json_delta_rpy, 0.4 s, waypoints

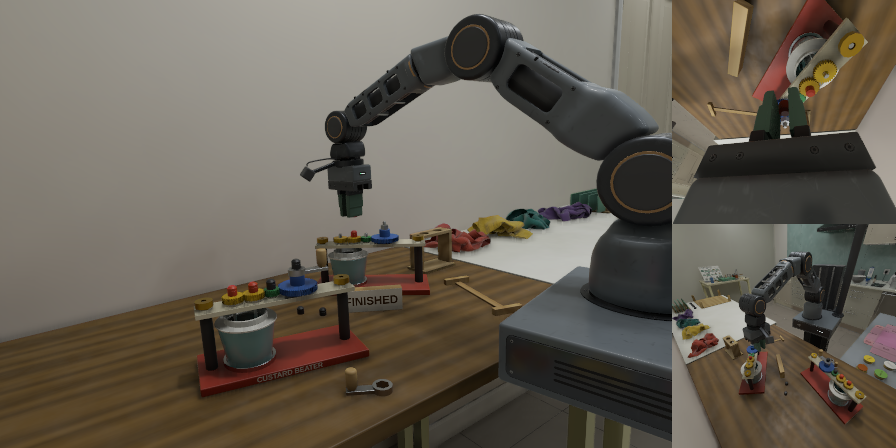R 623 -4 204, -1 0 -100, 99 -14 0, 14. Base. Camera -54 691 365, 71 -68 -19, -70 -71 -6

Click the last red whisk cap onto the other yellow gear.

{"arm": {"position": {"x": 61.2, "y": -11.5, "z": -35.6}, "rotation": {"roll": 0.0, "pitch": -0.2, "yaw": -13.1}, "grip": 0.07}, "base": {"forward": -0.3, "left": 0.0, "turn_left": 0.0}}
